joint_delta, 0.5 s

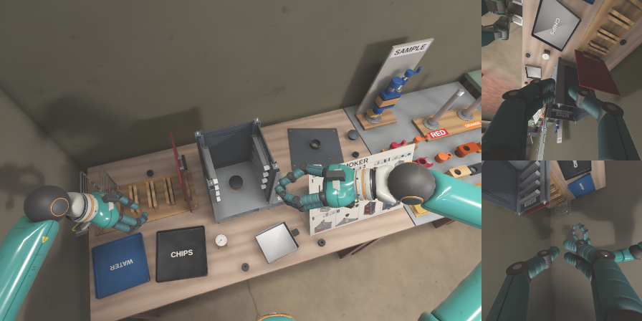R joints 109 92 -60 122 123 -46 -89, 420 -102 551, 44 75 -49, -87 50 -1, 6, tips 0 -12 145, 12 11 146, -12 11 147. L joints 115 81 -89 87 -51 76 47, 521 249 404, 14 -44 -89, 95 31 0, 20, tips 0 19 145, 12 -18 147, -12 -18 147. Torso joints 472. Base. Camera 197 70 1109, 48 -15 -86, -29 -96 1

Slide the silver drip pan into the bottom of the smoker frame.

R457522466563423503591563t500468500i500532500m500532500 L500500500500500500500501t500500500i500500500m500500500 B500500500
